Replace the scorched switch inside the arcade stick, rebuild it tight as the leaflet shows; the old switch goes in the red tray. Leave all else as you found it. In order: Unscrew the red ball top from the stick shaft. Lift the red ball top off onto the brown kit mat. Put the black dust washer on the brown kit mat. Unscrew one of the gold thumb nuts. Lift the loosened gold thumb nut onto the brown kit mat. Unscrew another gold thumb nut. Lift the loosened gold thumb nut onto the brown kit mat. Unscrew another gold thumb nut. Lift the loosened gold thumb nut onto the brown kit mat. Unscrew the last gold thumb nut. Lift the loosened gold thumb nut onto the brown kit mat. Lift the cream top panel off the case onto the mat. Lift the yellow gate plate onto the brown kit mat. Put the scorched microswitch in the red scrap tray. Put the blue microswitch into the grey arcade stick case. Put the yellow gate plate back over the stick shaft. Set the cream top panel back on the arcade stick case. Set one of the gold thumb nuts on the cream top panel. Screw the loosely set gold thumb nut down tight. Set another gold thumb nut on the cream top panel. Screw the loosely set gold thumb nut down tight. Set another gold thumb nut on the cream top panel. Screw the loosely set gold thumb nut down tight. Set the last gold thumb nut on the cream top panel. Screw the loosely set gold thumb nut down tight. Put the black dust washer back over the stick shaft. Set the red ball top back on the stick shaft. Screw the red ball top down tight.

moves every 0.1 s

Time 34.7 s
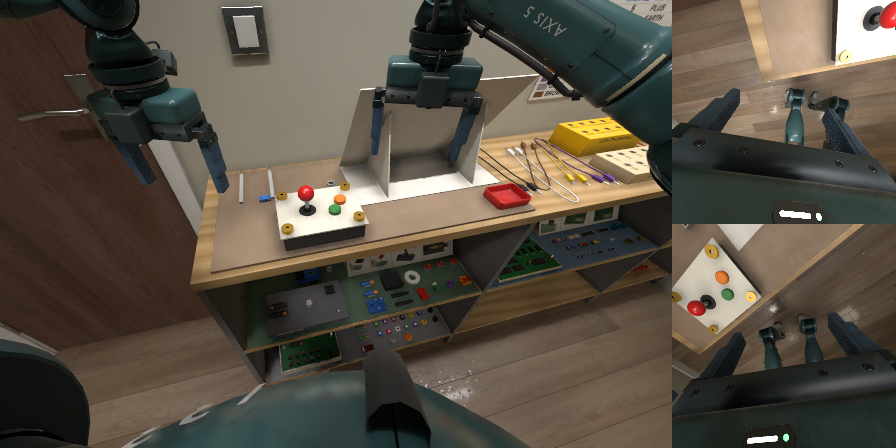C545 R531554342500600500599500485110e584528295 L445559328500600501599500484110e393494274

hold
B502501505
B506503517
B511506533
B516509547
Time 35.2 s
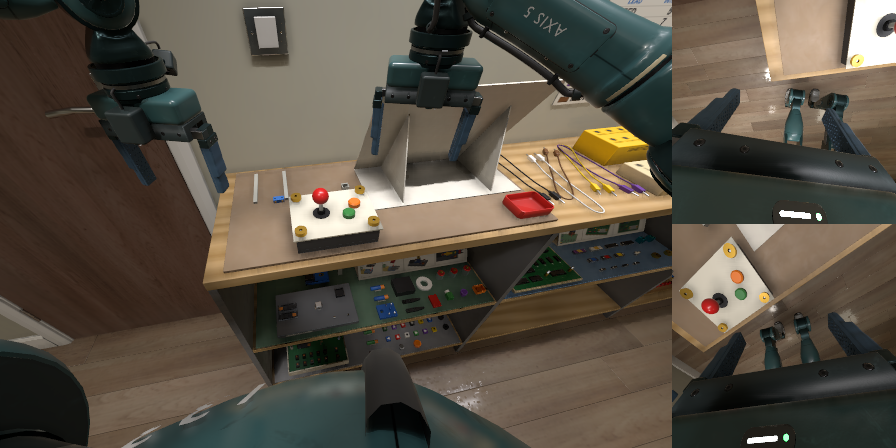C545 R531554342500600500599500485110e583528295 L445559328500600501599500484110e393494274

B520512558
B522513566
B523514568
B522513565
B520512558
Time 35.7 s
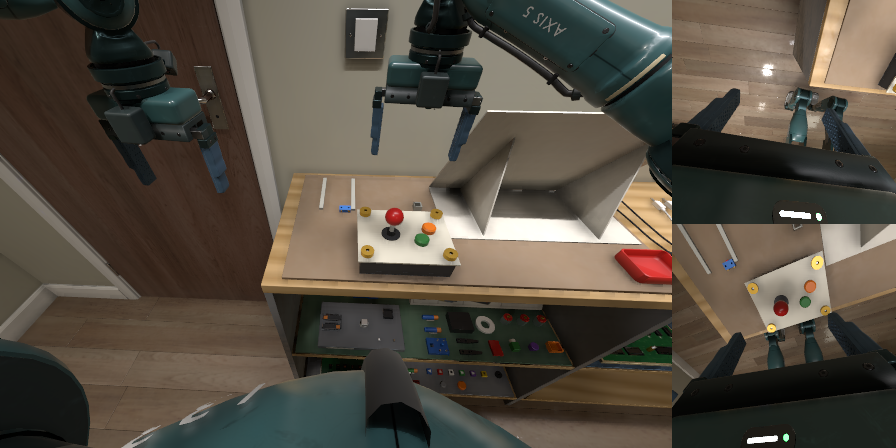C545 R531554342500600500599500485110e586528292 L445559328500600501599500484110e395494275

B516509549
B511506535
B506503519
hold
hold
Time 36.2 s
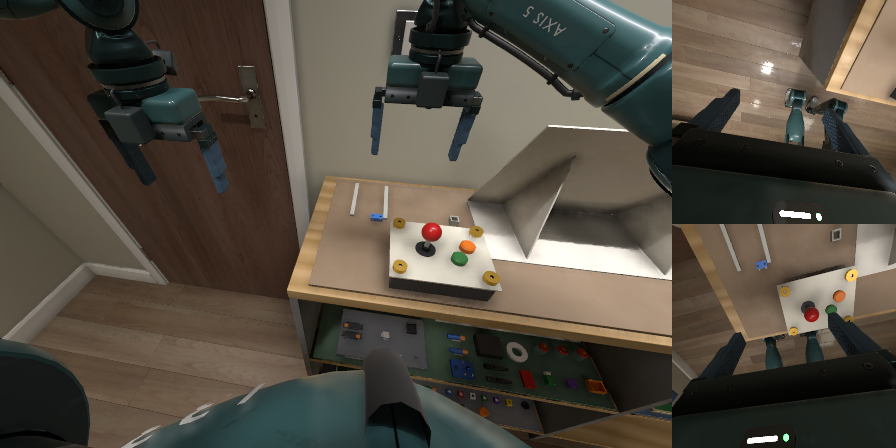C545 R531554342500600500599500485110e583528295 L445559328500600501599500484110e393494273

hold
hold
hold
hold
R506509503500500500460e506500498
R513520506500500500460e513500495
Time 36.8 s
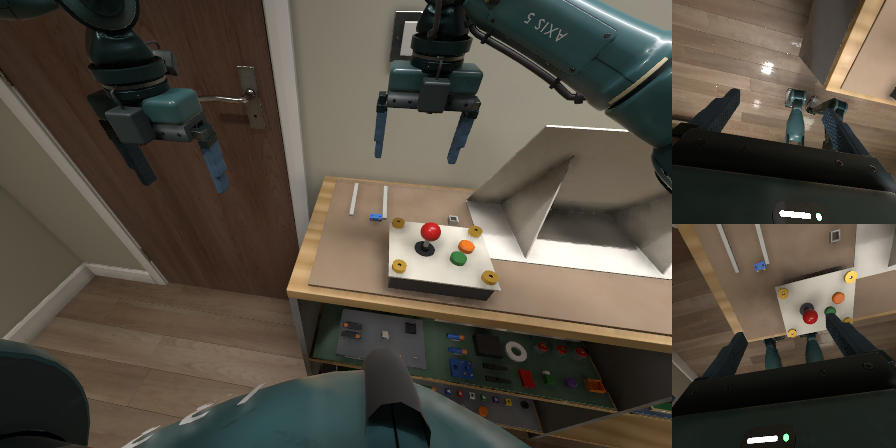C545 R532555342500600500599500485105e585528295 L445559328500600501599500484110e393494274

R520531508500500500460e517501494
R524537510500500500460e518509494
R526541512500500500460e517519495
R527543513500500500460e514520496
R526542512500500500467
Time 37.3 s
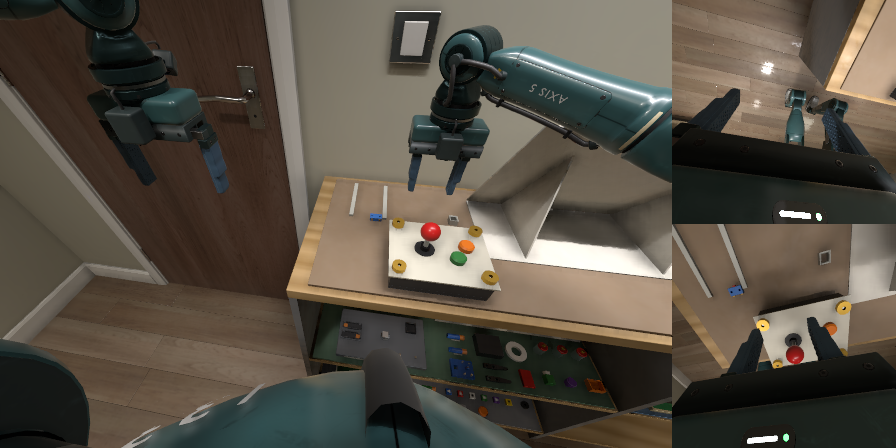C545 R547578349500600500599500485055e594534292 L445559328500600501599500484110e393494274

R523539510
R516531507
R509523504500500500500
R503512502
hold
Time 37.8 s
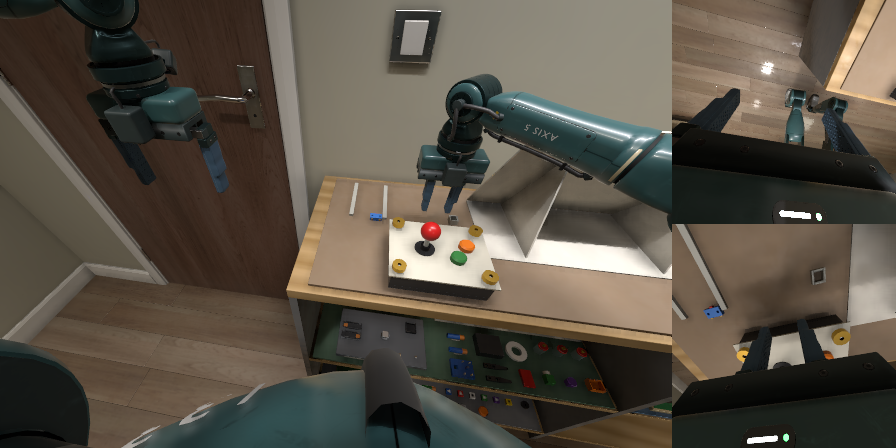C545 R553591352500600500599500486036e597541291 L445559328500600501599500484110e393494273

hold
hold
hold
R501510498
R501519496
R500519493
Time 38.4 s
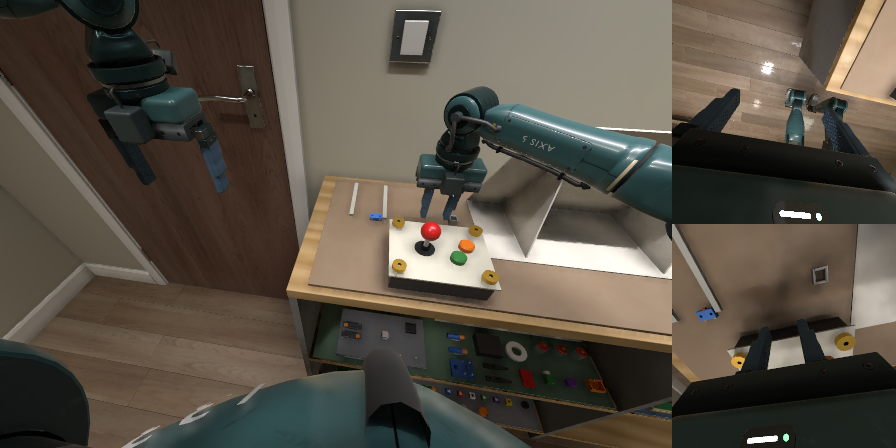C545 R553596351500600500599500486036e597543290 L445559328500600501599500484110e393494273

R499513490
R498506487
R498501485
R496501479
R495502477
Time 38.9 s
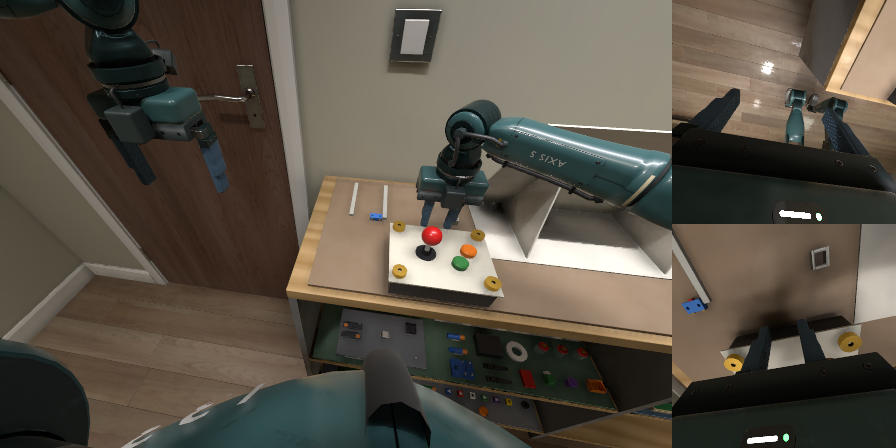C545 R552598345500600502599500485036e602544287 L445559328500600501599500484110e393494273

R496501484
R498500492
R499499499
R500498503
R500498504
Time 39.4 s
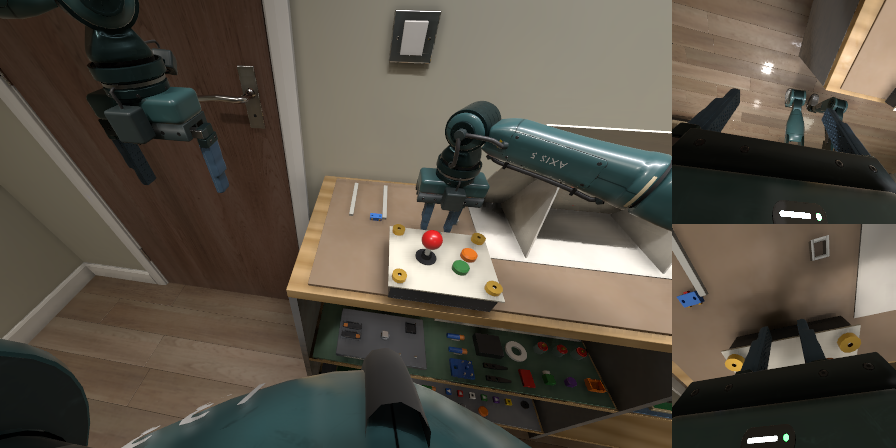C545 R552598344500600501599500485036e602545287 L445559328500600501599500484110e393494274

R500499503
hold
hold
R500486500
R500471500
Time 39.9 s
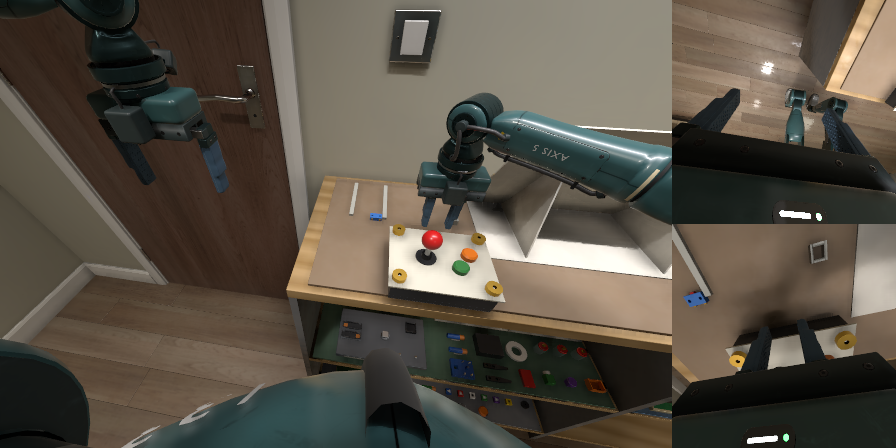C545 R552593345500600500599500486036e602543287 L445559328500600501599500484110e393494273

R500461500500501500500
R499459500500505500510
R498465497500521500500
R497476493499539500500
R496488490499549500500
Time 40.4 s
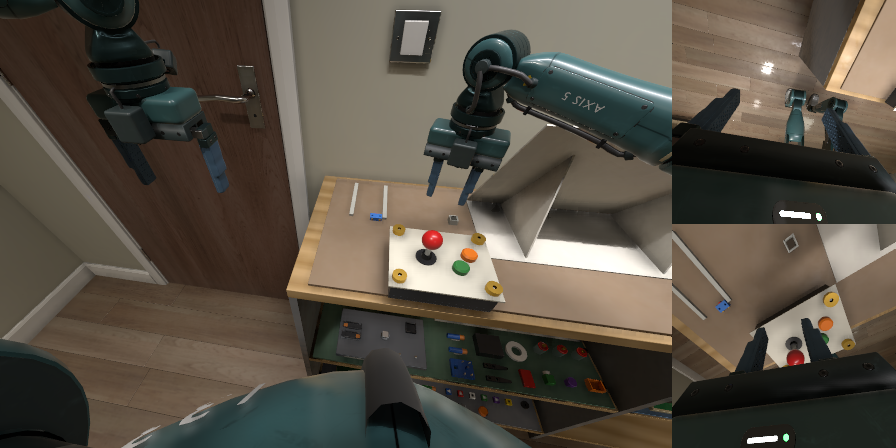C545 R551576343500600500585500447046e601535288 L445559328500600501599500484110e393494274

R495497490500553500500
R496500490500554500500
R496500490500554500500
R495500490500555499500
R495500490500555499500
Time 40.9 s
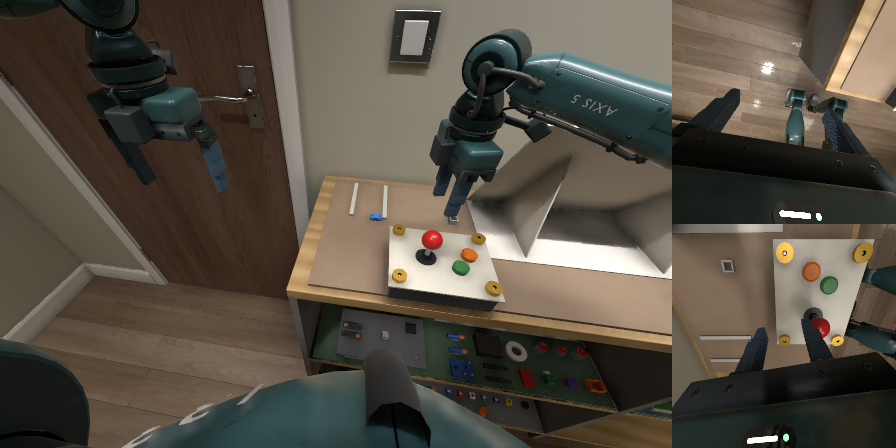C545 R549575337501600500497500400046e603534286 L445559328500600501599500484110e393494274

R495500490500554500500
R495500490500554500500e503494497
R496500490500555500500e502494498
R496500490500555500500
R495500490500554500500
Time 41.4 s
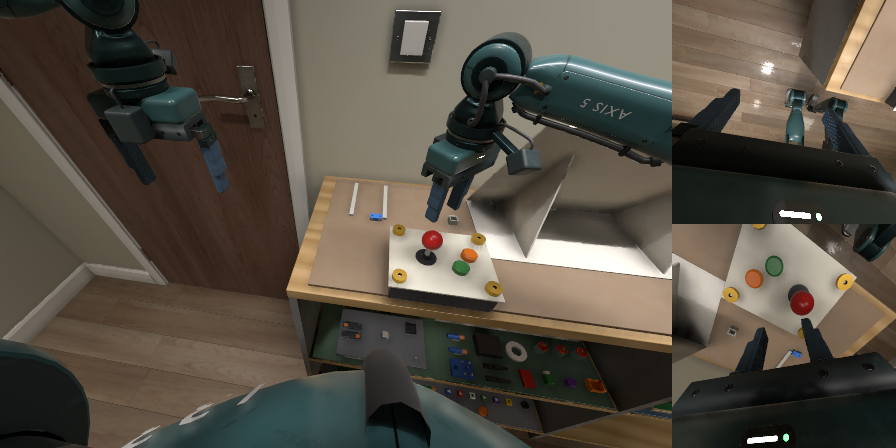C545 R546576332500600500418500443046e605532285 L445559328500600501599500484110e393494274

R495500490500554500500
R495500490500555500500
R495500490499554500500
R496501491499553500500
R496502491500550500500
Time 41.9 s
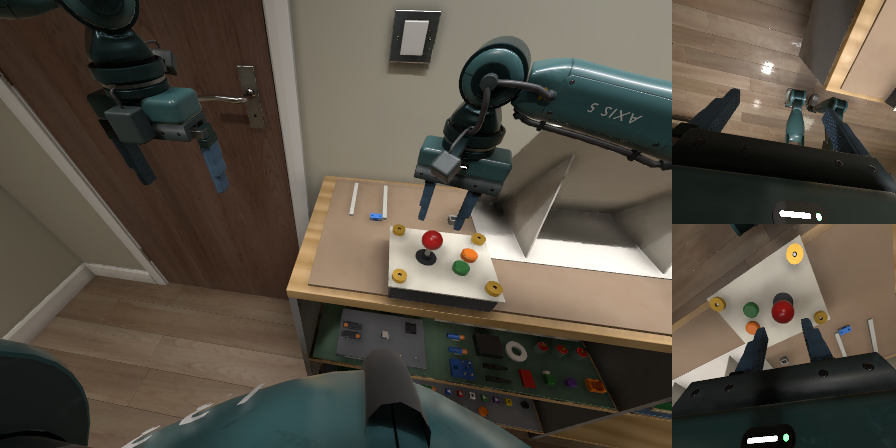C545 R544576326500600500413500549046e605531284 L445559328500600501599500484110e393494274

R497507493500539500500
R498512495500526500500e501499499
R499509498500513500500e500500500
hold
R500500500
hold
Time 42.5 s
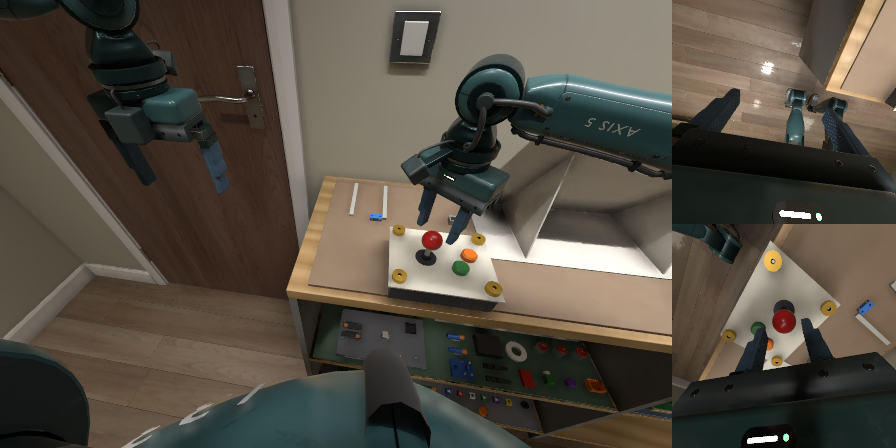C545 R543579324500600500434500575046e606532284 L445559328500600501599500484110e393494274

R500502500
R499507500
R499513499
R499514499
R500513500
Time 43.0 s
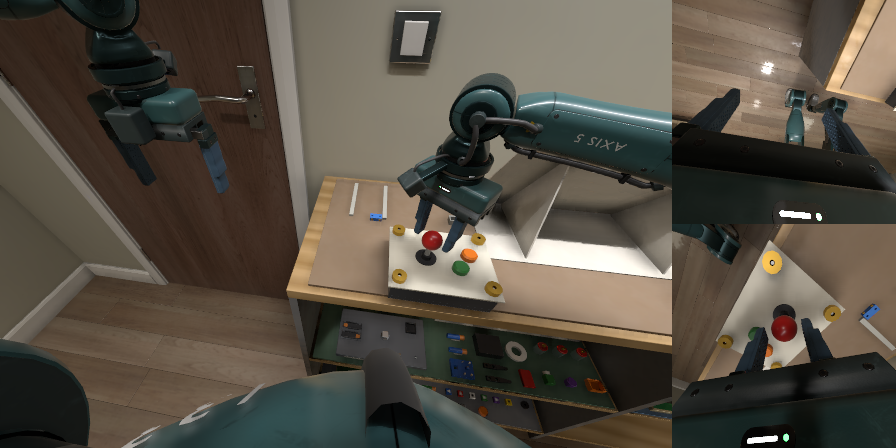C545 R542585324500600500434500575046e606534284 L445559328500600501599500484110e393494274

R500510500
R500506500
R500503500
hold
hold
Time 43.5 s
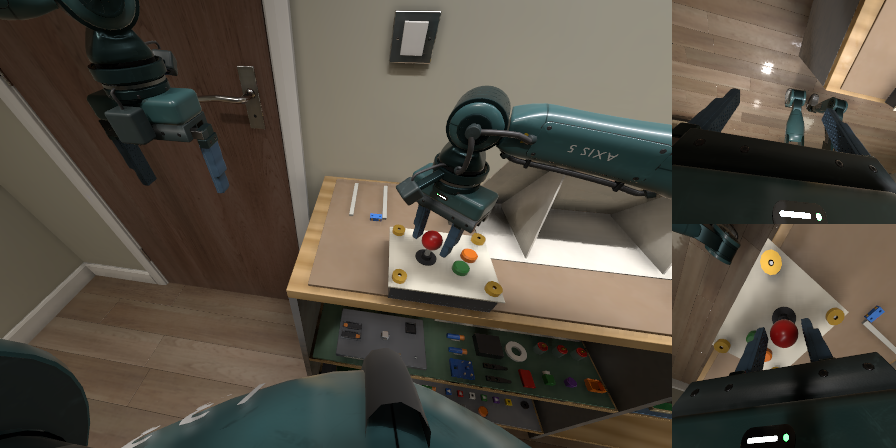C545 R542587324500600500434500575046e607535284 L445559328500600501599500484110e393494274

R500499500500500500477
hold
hold
hold
hold
hold
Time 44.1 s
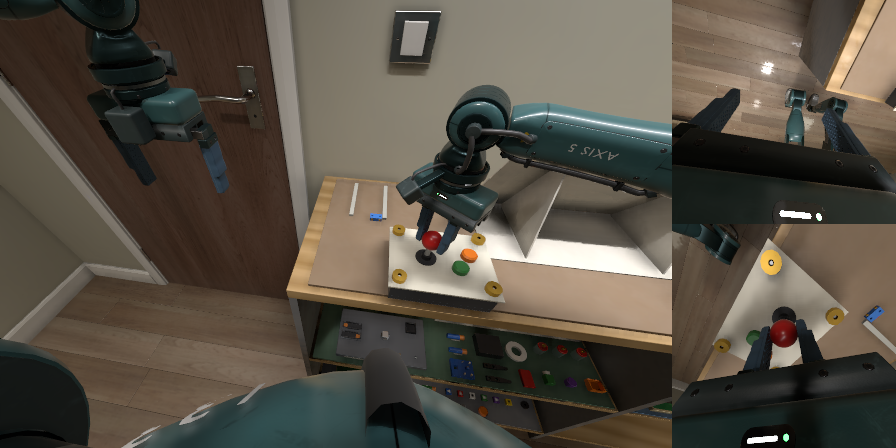C545 R542587324500600500434500575032e607535284 L445559328500600501599500484110e393494274

R500500500500477500500
R500500500500454500500
R500500500500446500500
R500500500500446500500
R500500500500446500500
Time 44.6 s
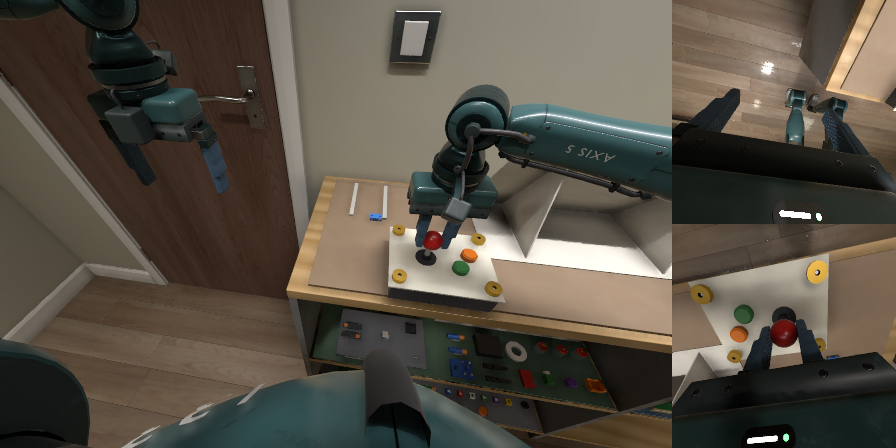C545 R542587324500600500400500499032e606537284 L445559328500600501599500484110e393494274

R500500500500446501500e500500500
R500500500500446501500
R500500500500446501500
R500500500500446501500
R500500500500446501500
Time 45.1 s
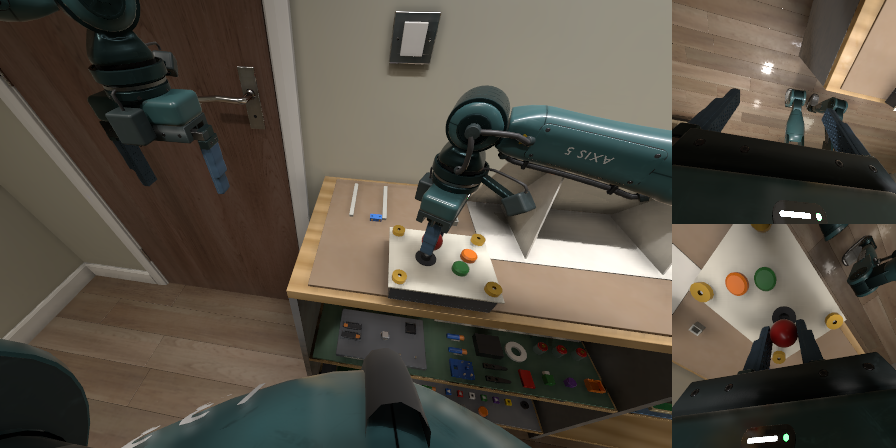C545 R543587324500600500449500414032e606538284 L445559328500600501599500484110e393494274

R499500500500446500500
R499500500500446500500
R500500500500446501500e501499499
R500500500499446501500
R500500499499446500500
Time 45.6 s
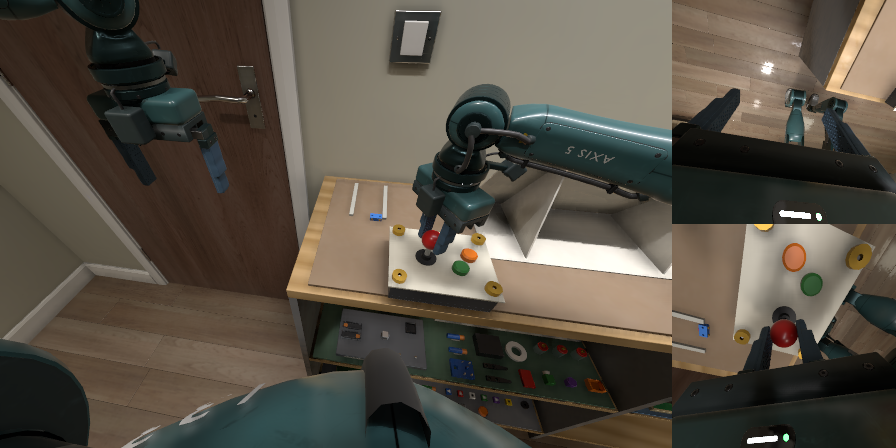C545 R543587324500600500539500408032e606538284 L445559328500600501599500484110e393494274

R500500499500446500500
R500500499500446501500
R500500500499446500500
R500500500499446500500
R500500500499446500500
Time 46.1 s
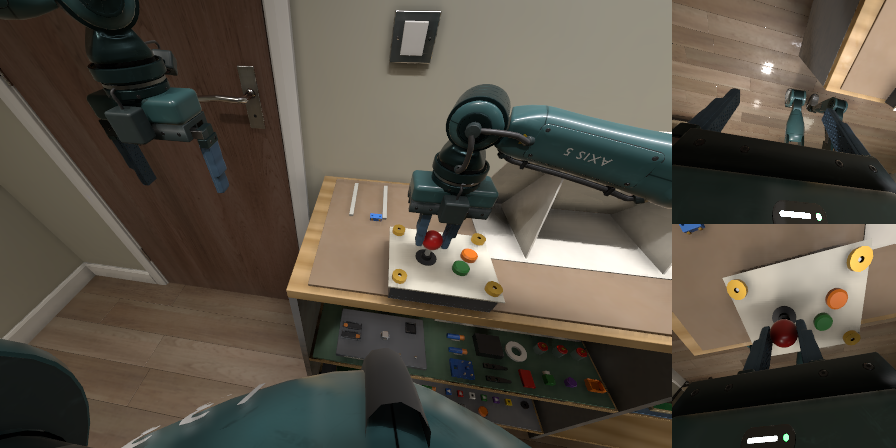C545 R542587324500600500600500496032e606539284 L445559328500600501599500484110e393494274

R500500500500446500500e500499500
R500500499500450500500
R500500500500469500500
R500500500500489500500
hold
